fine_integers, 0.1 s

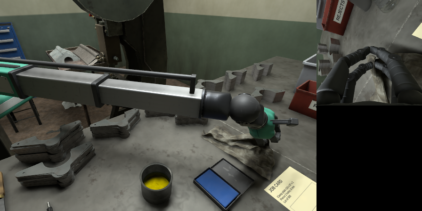R 1210 -24 834, 63 48 -61, -8 -75 -66, 0, tips 18 -3 147, 18 7 148, -18 18 144, -18 3 143. Camera 899 -538 1220, -12 85 -52, 99 14 -1
121049,-2375,83378,-23240,3999,-7863,0,1843,-256,14711,1842,656,14829,-1842,1804,14406,-1842,348,14259

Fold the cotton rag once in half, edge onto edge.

121089,-3506,83794,-22875,5653,-8457,0,1842,2512,12927,1842,-3406,11970,-1842,-1010,13028,-1842,2842,12373
